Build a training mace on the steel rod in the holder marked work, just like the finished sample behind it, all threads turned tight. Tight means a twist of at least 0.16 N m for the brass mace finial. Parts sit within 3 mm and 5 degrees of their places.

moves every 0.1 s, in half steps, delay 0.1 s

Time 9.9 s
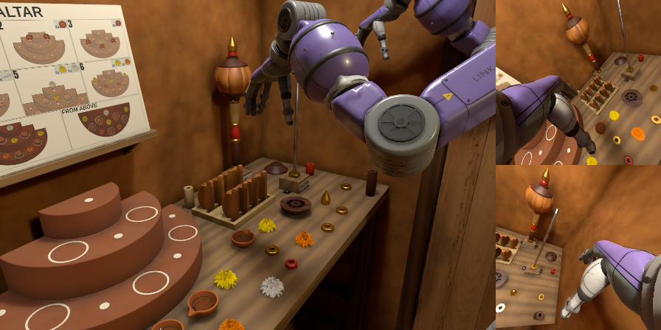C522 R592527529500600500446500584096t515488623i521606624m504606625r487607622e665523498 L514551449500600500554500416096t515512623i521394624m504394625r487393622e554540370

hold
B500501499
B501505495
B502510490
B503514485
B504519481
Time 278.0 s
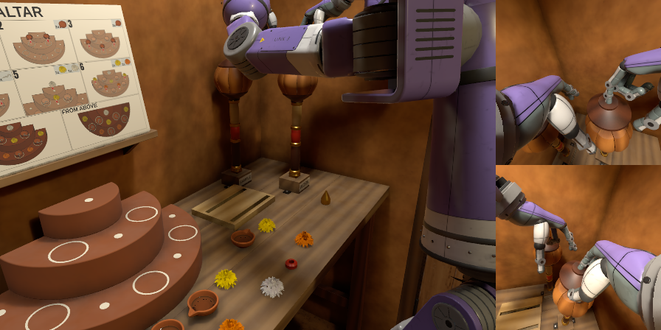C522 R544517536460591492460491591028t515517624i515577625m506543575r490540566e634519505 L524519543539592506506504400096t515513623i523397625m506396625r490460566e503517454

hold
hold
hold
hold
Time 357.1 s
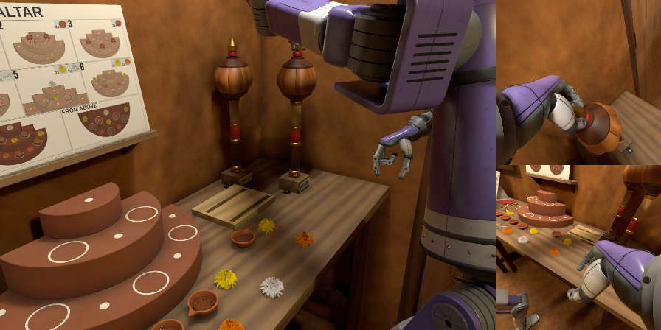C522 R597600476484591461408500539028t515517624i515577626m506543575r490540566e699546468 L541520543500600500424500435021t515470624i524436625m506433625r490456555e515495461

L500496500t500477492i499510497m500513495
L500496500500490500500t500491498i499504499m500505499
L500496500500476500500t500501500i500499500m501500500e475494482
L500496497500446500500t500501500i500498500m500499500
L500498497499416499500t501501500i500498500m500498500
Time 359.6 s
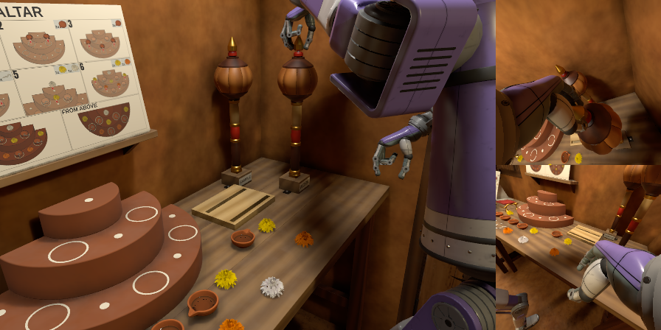C522 R597600476484591461408500539028t515517624i515577626m506543575r490540566e698546468 L541520544501600500594499467029t515475624i524431625m507431625r490460564e537484465

Lt500497500i500503500m500503500
Lt500491500i500508500m500509500
Lt500496500i499501500m500502500
Lt501487496i499504498m499505497r500500498
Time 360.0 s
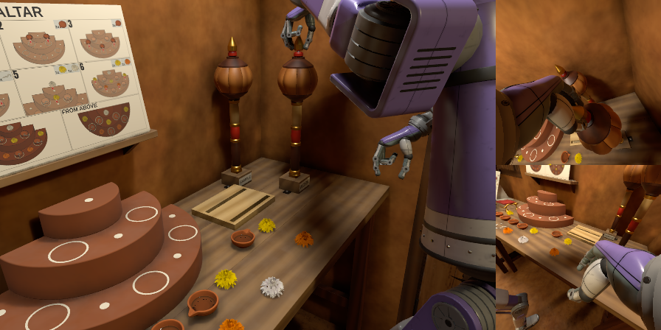C522 R597600476484591461408500539028t515517624i515577626m506543575r490540566e698546468 L541520544501600500594499467024t515473625i524435625m507434626r490459566e538484465

Lt502477492i498508497m499509495r500500497
Lt502477492i498510497m499511495
L499498499500502500500t502478492i498512497m500513495r500500497
L499498499500512500500m500512496r500500497
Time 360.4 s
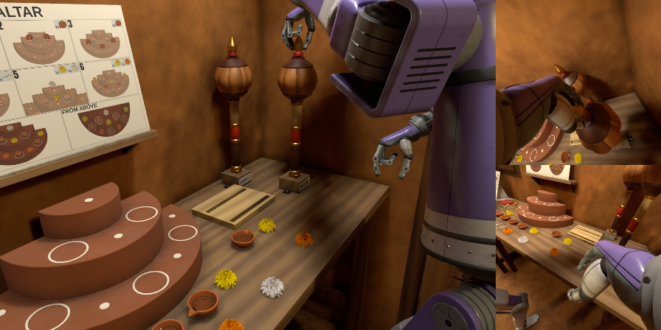C522 R597600476484591461408500539028t515517624i515577626m506543575r490540566e698546468 L542520544501600500594499466021t515470624i524434625m506433625r490459563e538484466

L497500500500532500500i499511497
L499500501500568500500r500500497e417490469
L499500499501596499500t502476491i498512496m500513495
L498500496501608499500t502473489i498514496m500515494r500499497
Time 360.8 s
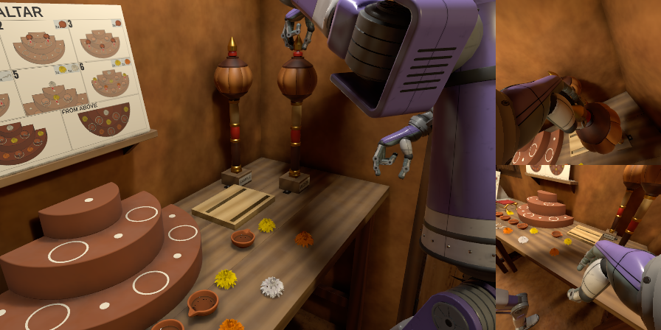C522 R597600476484591461408500539028t515517624i515577626m506543575r490540566e699546468 L541520544500600500583500444021t515470624i524434625m506434625r490459560e528483463

L499500499501610499500t503469487i498516495m500516493e412520462
L500500500500610500500r500499498
L500500500500608500500t502469487r500499498
L497500500501608499500
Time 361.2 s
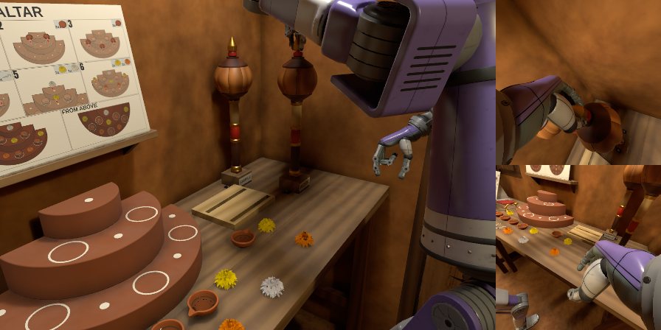C522 R597600476484591461408500539028t515517624i515577626m506543575r490540566e699546468 L541520543500600500519500402020t516470624i524435625m507434625r490458557e510486455

L496500502500604497500
L497500503500598497500
L500500503501592499500
L501500501501566499500
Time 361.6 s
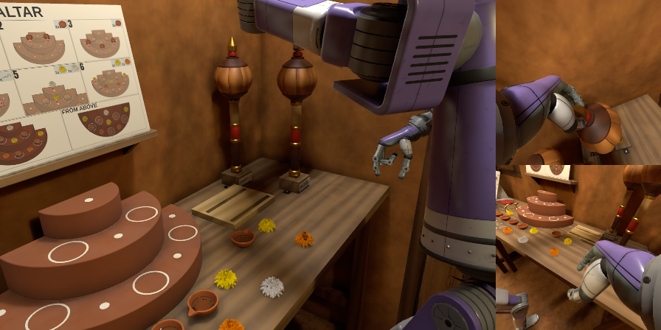C522 R596600476484591461408500539028t515517624i515577626m506543575r490540566e699546468 L540520543500600500447500415020t516470624i525435625m507434625r490458556e509495457

L503500500500532500500
hold
Lt501477491i497511496m499512495r500499500
L497500500500500500500t501479493i498510497m499511496
